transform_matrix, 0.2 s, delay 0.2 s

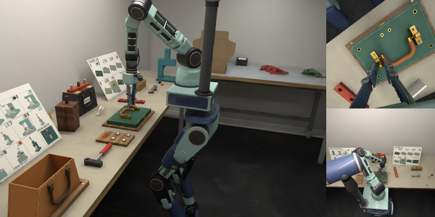R 367 -19 77, 0 0 -100, 26 97 0, 24. Base. Camera -275 1439 638, 27 -90 -35, -95 -30 4
matrix: -0.965 0.262 0.002 0.367 0.262 0.965 0.000 -0.019 -0.002 0.000 -1.000 0.077; gripper: 0.024
base: 0.000 0.000 0.000

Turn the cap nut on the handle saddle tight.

matrix: -0.902 -0.432 -0.004 0.366 -0.432 0.902 -0.003 -0.020 0.005 -0.001 -1.000 0.078
